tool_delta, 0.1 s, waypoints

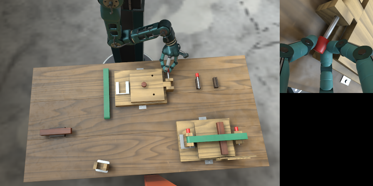R 138 1174 510, -18 75 -64, -92 -36 -17, 8, tips 0 -24 157, 8 4 151, -4 2 148. Base. Camera 1221, -1 95 30, 100 1 0

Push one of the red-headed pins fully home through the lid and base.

R503502505500501500492t500526489i493495496m516490489 B500500501
